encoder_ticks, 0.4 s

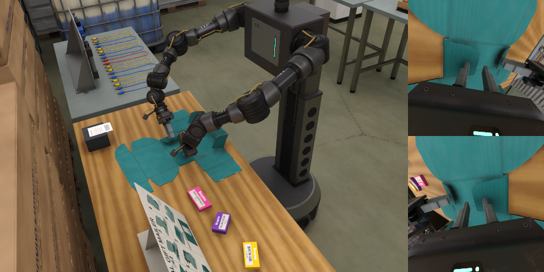R joints 78 17 -110 58 -35 29 -40, 627 -73 40, -2 62 -79, 2 -79 -62, 30. L joints 77 17 -109 61 -35 24 -36, 624 58 40, 1 -62 -79, 2 -79 62, 30. Torso joints 780. Base. Camera 1062 1253 1117, -33 -71 -62, -88 47 -7
2931,2243,793,2712,1647,2377,1595,30,2925,2243,809,2746,1654,2326,1637,30,780,0,0,2048

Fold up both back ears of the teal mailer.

2926,2237,791,2700,1649,2380,1592,30,2920,2239,808,2737,1657,2327,1635,30,780,0,0,2048
